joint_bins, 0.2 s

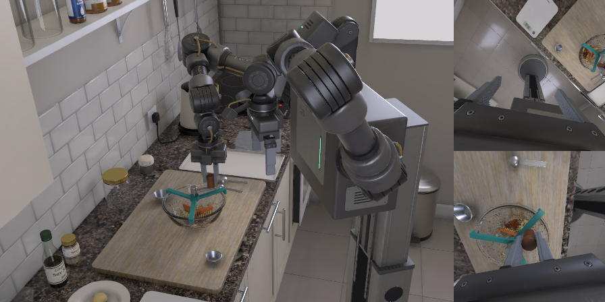R joints 109 43 -118 139 -69 -2 -67, 372 -275 169, 0 1 -100, -94 34 0, 26. L joints 146 26 -90 132 -68 53 -153, 302 139 464, 0 0 -100, 0 -100 0, 110. Torso joints 876. Base. Camera 578 1158 1063, -16 -86 -48, -98 21 -5

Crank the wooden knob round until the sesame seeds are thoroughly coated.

130 142 125 105 125 135 93 1 128 129 128 129 128 128 127 255 128 128 128 128
